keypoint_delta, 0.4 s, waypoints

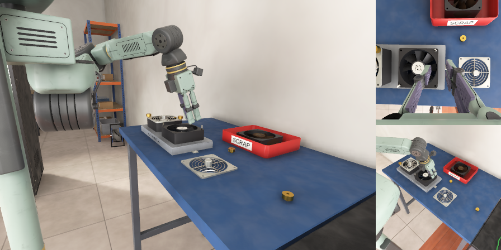R 10 133 679, 28 94 19, 50 2 -87, 33. Base. Camera 255, 0 24 97, 100 -1 0

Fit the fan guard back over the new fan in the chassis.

R538510410513505480511494479 B500500500
